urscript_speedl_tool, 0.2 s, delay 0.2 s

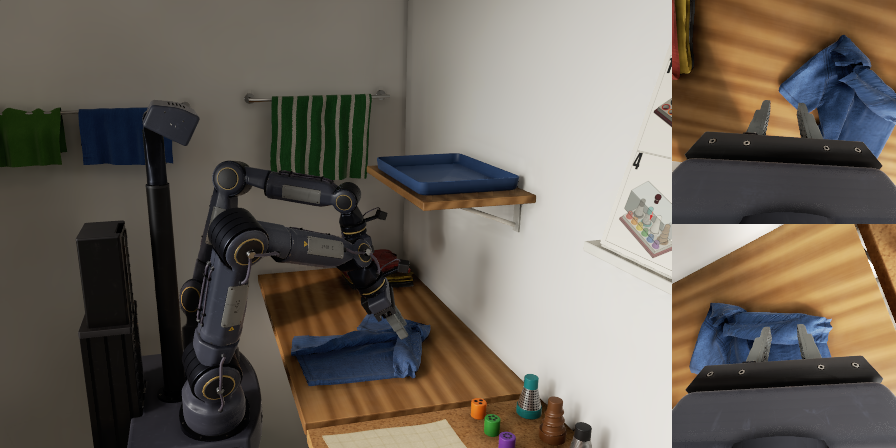R 147 635 1346, 52 85 12, -2 15 -99, 37. L 73 594 1600, 22 97 6, 33 -1 -94, 38. Base. Camera 729, 0 27 96, 100 1 0

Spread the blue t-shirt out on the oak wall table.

speedl(in_tool([-0.005, -0.031, 0.016, -0.10, -0.35, 0.09]), a=5) # right
rq_move(169) # right
speedl(in_tool([0.056, 0.043, 0.081, 0.05, -0.13, -0.48]), a=5) # left
rq_move(176) # left
set_base([0.000, 0.000, 0.00])
